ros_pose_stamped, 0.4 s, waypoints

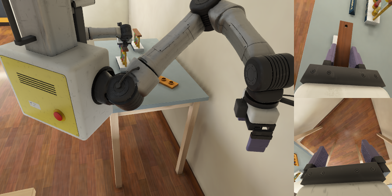R 36 -607 308, 9 -12 -99, -96 -27 -6, 94. L 733 194 160, 54 47 -70, 66 -75 0, 37. Base. Camera -409 -503 658, 75 32 -58, 42 -90 5
right_pose: {position: {x: 0.0364, y: -0.6072, z: 0.3080}, orientation: {x: 0.793, y: -0.605, z: 0.072, w: 0.020}}
right_gripper: {position: 0.0940}
left_pose: {position: {x: 0.7335, y: 0.1936, z: 0.1599}, orientation: {x: -0.862, y: -0.324, z: -0.365, w: 0.136}}
left_gripper: {position: 0.0374}
base: {forward: 0.0000, left: 0.0000, turn_left: 0.000}

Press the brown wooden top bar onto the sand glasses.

left_pose: {position: {x: 0.7334, y: 0.1937, z: 0.1507}, orientation: {x: -0.862, y: -0.323, z: -0.365, w: 0.136}}
left_gripper: {position: 0.0256}
base: {forward: 0.0001, left: -0.0001, turn_left: 0.000}
